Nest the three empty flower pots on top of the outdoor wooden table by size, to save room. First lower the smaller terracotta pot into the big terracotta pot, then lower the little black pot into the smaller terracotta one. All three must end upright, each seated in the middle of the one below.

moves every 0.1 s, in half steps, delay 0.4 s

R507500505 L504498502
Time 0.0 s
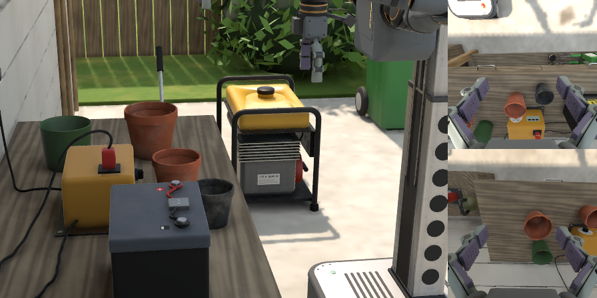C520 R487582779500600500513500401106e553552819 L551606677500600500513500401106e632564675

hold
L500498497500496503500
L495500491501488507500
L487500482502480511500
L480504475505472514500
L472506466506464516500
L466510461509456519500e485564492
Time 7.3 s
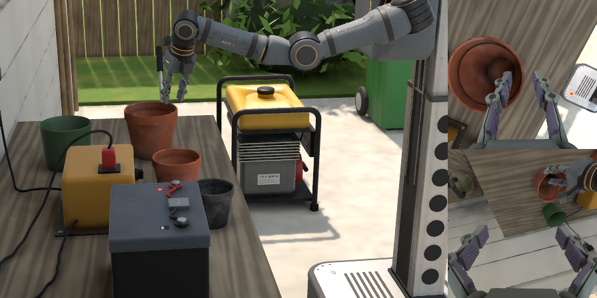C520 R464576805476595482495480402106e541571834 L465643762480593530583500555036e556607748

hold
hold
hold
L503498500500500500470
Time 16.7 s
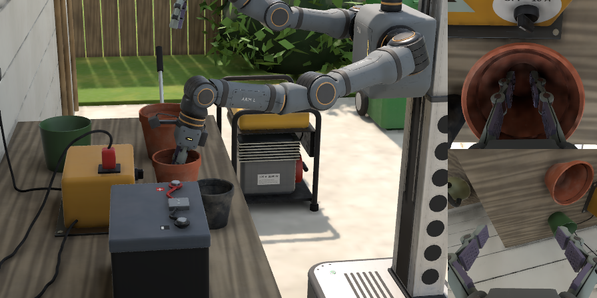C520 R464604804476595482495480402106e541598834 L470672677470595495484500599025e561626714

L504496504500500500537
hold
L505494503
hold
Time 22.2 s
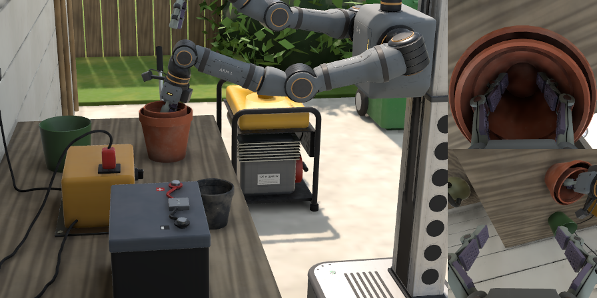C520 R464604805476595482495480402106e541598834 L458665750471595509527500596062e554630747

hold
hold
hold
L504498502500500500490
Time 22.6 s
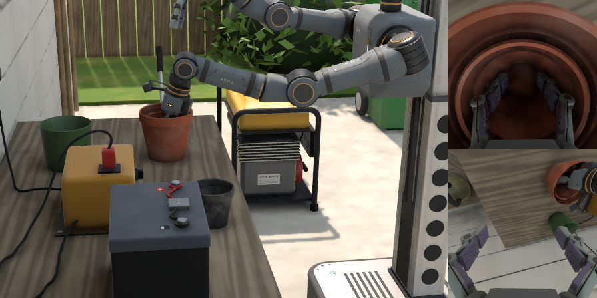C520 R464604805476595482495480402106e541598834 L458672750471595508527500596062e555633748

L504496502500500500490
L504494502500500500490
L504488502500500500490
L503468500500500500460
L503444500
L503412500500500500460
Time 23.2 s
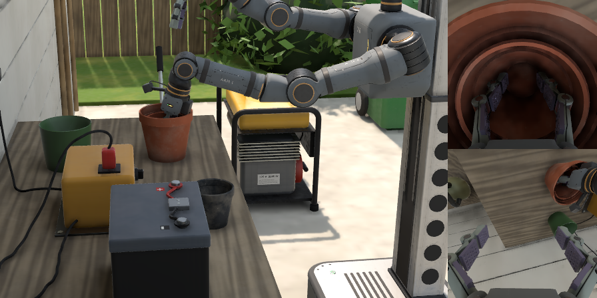C520 R464604805476595482495480402106e541598834 L458672750471595508527500596056e555633748

L506392500
L506374495
L509372486500498500500
L518382463500496500500
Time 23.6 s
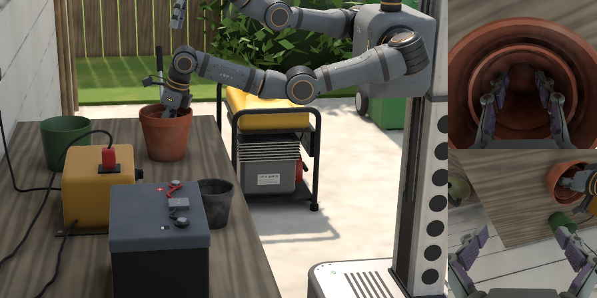C520 R464604805476595482495480402106e541598834 L458666750471595508527500596041e555631748

L529400437500492500500
L538432407500488500500
L543460389500484500500
L547484378500482500500
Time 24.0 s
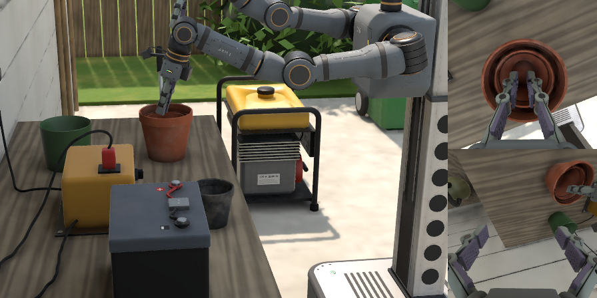C520 R464604805476595482495480402106e541598834 L458645749471595508527500596015e552620747

L550496375499484499500
L550500375499484499500
L550502375499484499500
L548502377500482497500
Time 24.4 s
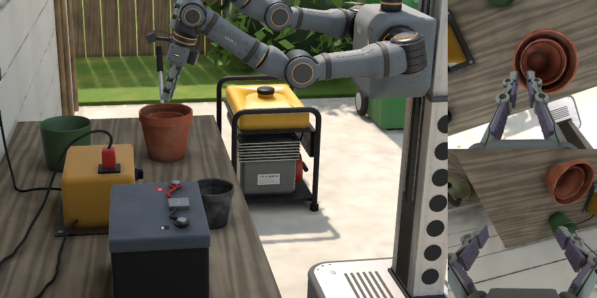C520 R464604805476595482495480402106e541598834 L464633733470595506519500598015e552618740

L548500377500480500500
L548498377500478500500
L548498377500476500500
L547498378499476499500
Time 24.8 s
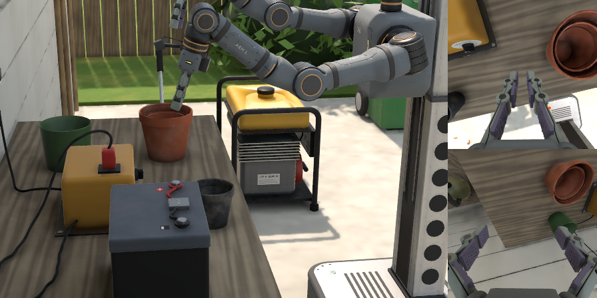C520 R464604805476595482495480402106e541598834 L472633711469595503510500600015e555623728

L547498378499476499500
L548498380499474499500
L548500380500474500500
L547510384499472501500
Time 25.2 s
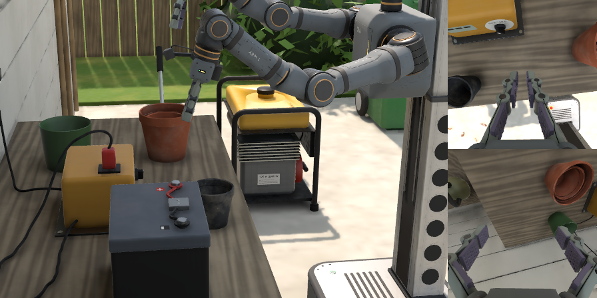C520 R464604805476595482495480402106e541598834 L480633689470595500496499600015e560623716

L545524388497470500500
L540544403497474500500
L535558418497480500500
L528572435497484500500
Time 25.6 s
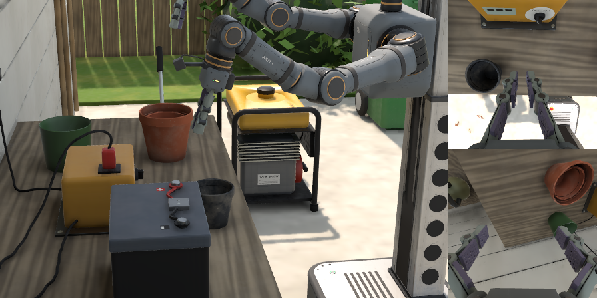C520 R464604805476595482495480402106e541598834 L487634666471595495481499598015e565620706

L523576448499484501500
L518568463499486501500
L513552478
L508528491
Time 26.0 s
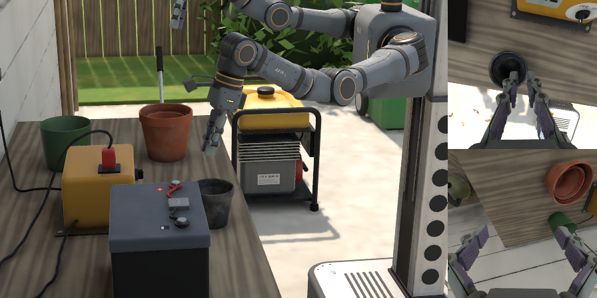C520 R464604805476595482495480402106e541598834 L493642649472596491467500594015e570618699

L504510499499498499500
hold
hold
hold
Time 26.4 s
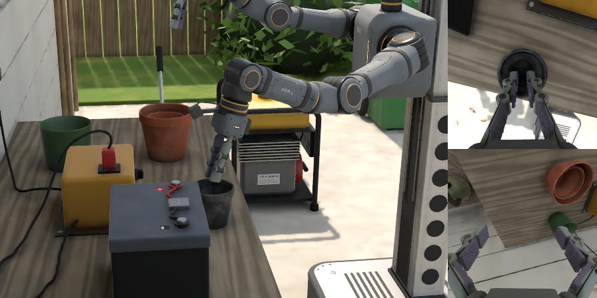C520 R464604804476595482495480402106e541598834 L496653642472595488460500592015e573623696

L496510501500500503500
L492524499
L487548498
L487562498
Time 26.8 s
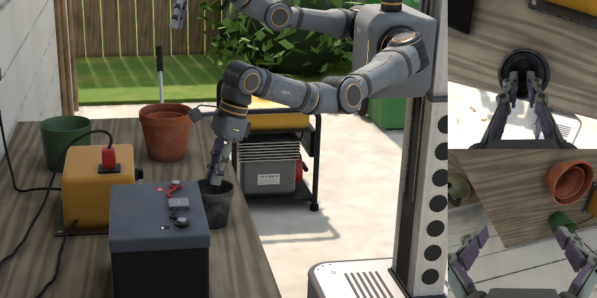C520 R464604805476595482495480402106e541598834 L496654642473596488459500591015e573623696

L493572501
L500572503
L504562504
L504550504499500501540
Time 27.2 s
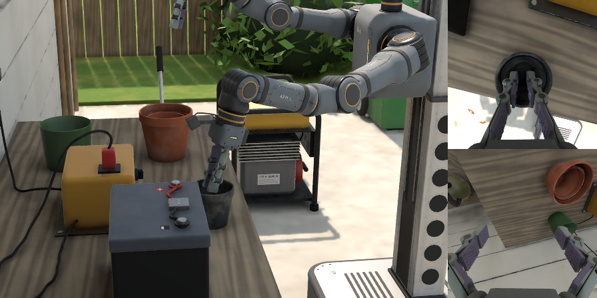C520 R464604805476595482495480402106e541598834 L494660641472595488459500591015e573623697

L503530503499500501540
L504516504499500501540
L503502503500500500540
L505498503500500500539
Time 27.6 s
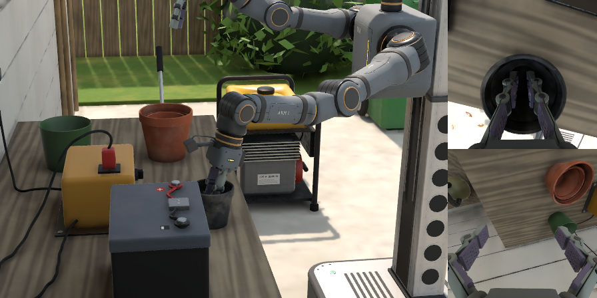C520 R464604804476595482495480402106e541598834 L493673641472595488459500591015e573625698

hold
hold
hold
hold
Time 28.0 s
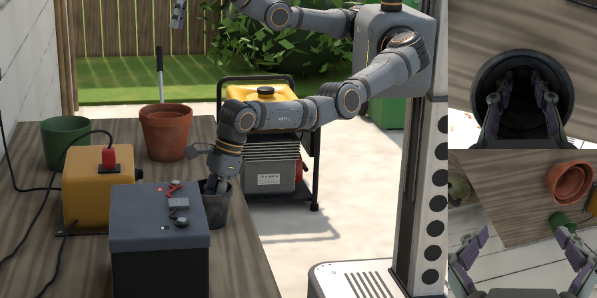C520 R464604805476595482495480402106e541598834 L492676641472595488459500591039e573627698

hold
hold
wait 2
L505494506
hold
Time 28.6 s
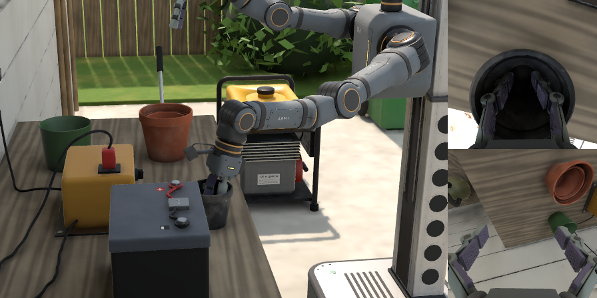C520 R464604805476595482495480402106e541598834 L493676641472595488460500591043e573627698

hold
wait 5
L505478503
L505458503500500500505
L505428503
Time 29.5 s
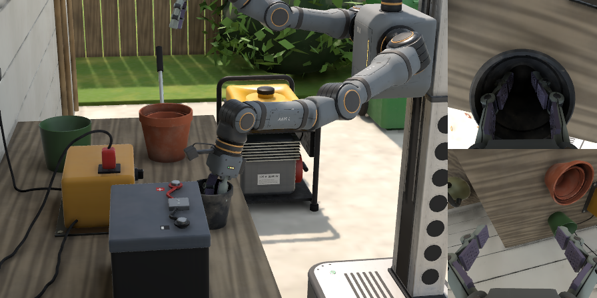C520 R464604804476595482495481402106e541598834 L493676641472595488460500591043e573627698

L505410506
L504414504
L504432504
L504462504
hold
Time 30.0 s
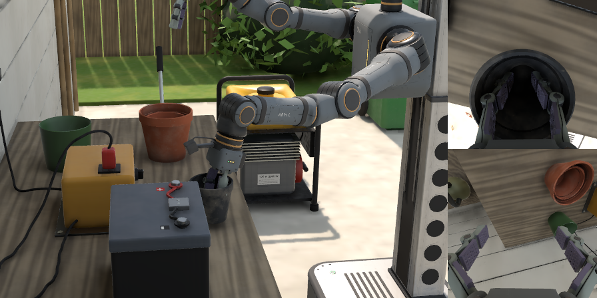C520 R464604804476595482495481402106e541598834 L493671641472595488460500591043e573626698

L504494504
hold
hold
L505476506
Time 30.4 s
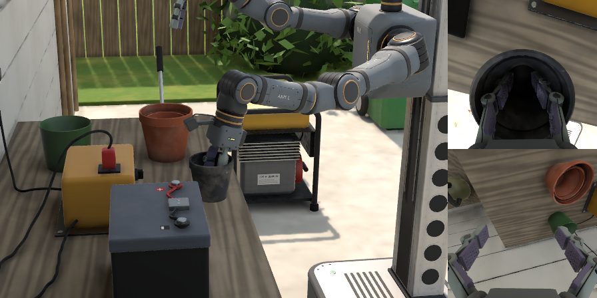C520 R464604805476595482495480402106e541598834 L493658641472595488460500591043e572620697

L504456507
L500424516
L495406531500502500500
L488406556500510500500
L480422580500518500500
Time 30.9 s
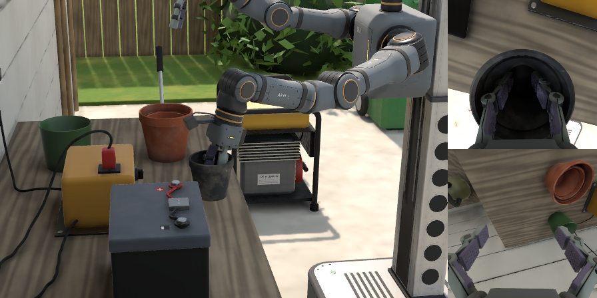C520 R464604804476595482495481402106e541598834 L493658641472595488460500591043e571620698

L473450602499528499500
L466474616499534499500
L463490627500536500500
L461496631501534499500
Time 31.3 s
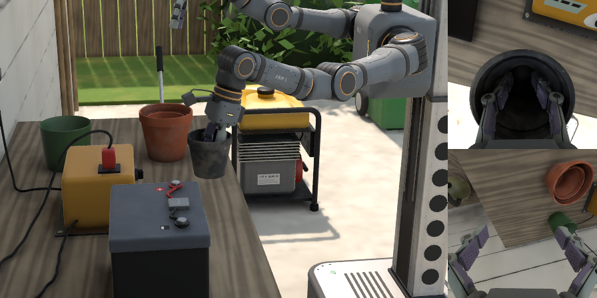C520 R464604804476595482495481402106e541598834 L491644645472595489461500592043e569614699

L462498632501534499500
L462498632501534499500
L462498632501532499500
L461498631501528499500
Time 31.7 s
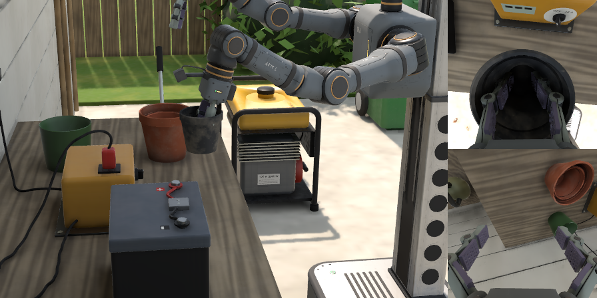C520 R464604805476595482495481402106e541598834 L486638663471595493478501598043e566620704

L461498631501524499500
L461496631500520500500
L461496631500518500500
L462496630500516500500
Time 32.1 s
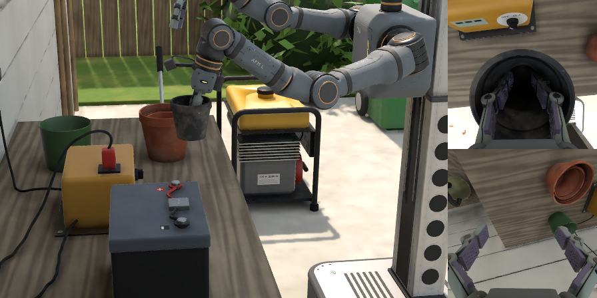C520 R464604805476595482495481402106e541598834 L479638686470596499498501600043e561624713

L462496630501516499500
L463496627501516499500
L463496624501516501500
L468496614501514501500
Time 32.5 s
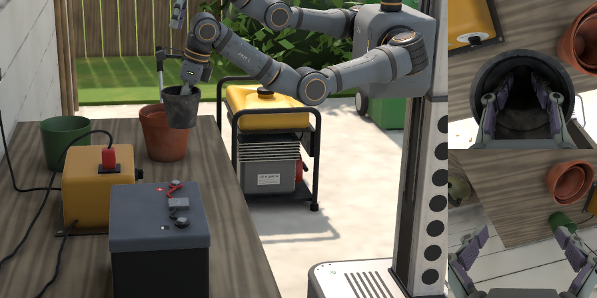C520 R464604805476595482495481402106e541598834 L472638709471596502511501599043e556625725

L475496592501512501500
L485496564500508500500
L492496534
hold
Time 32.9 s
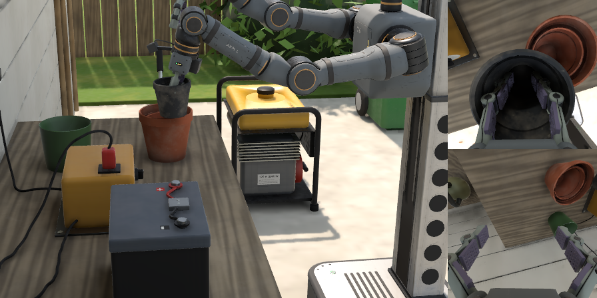C520 R464604805476595482495481402106e541598834 L465638731473596506521500598043e553620737

L503496503
hold
hold
L500504516
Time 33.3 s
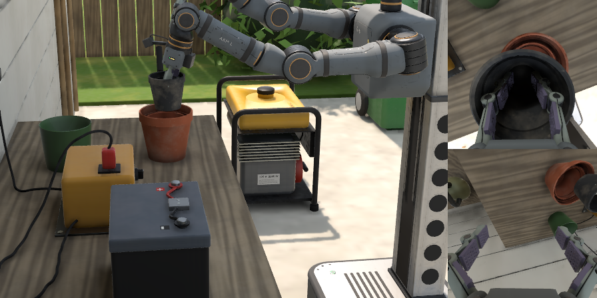C520 R464604805476595482495480402106e541598834 L461638744473596507527501596043e552615744

L494518529
L492546534
L494574527
L499596514
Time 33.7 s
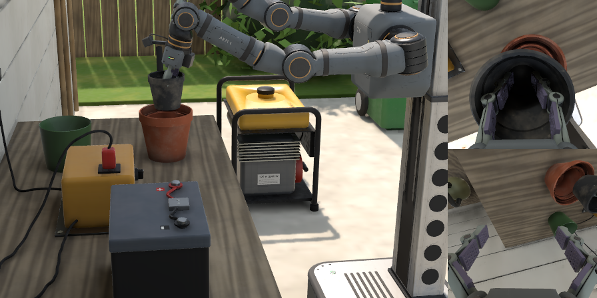C520 R464604805476595482495480402106e541598834 L461638745473596507527500596043e552615744

L502602506
L506600500
L506592500501502501500
L506572500
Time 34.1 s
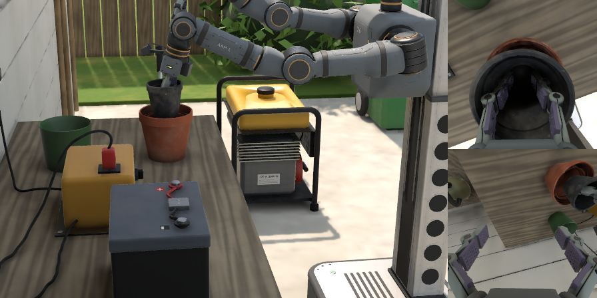C520 R464604805476595482495480402106e541598834 L459647750473596507527500596043e552617747

L506554500
L506538500
L504530502
L504518502
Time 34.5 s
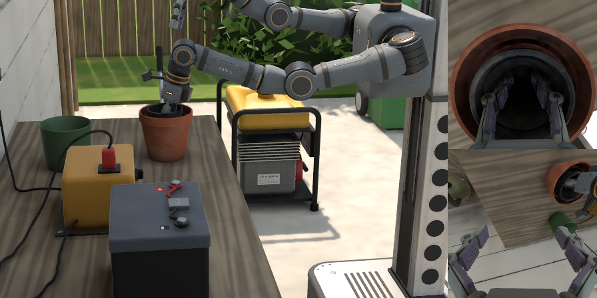C520 R464604805476595482495480402106e541598834 L459665750473596508527500596043e554628748

hold
hold
hold
hold
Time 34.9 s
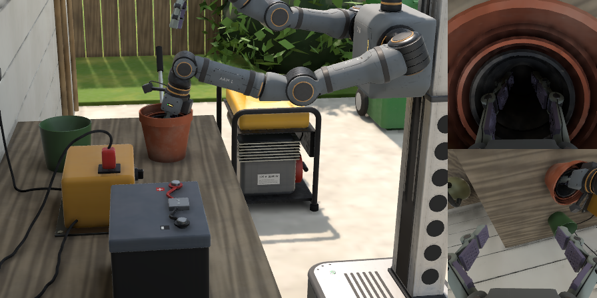C520 R465604805476595482495480402106e541598834 L459671750473596508527500596043e555632748

L501508501501498504490
L503500500501498504490
L503496500501498504490
L504490502
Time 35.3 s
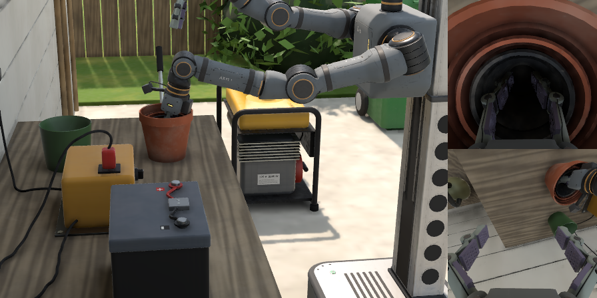C520 R465604805476595482495480402106e541598834 L459672750474596507527500596043e554630747

L504468502500500503476
L504440502
L504404502
L506384500501500504500
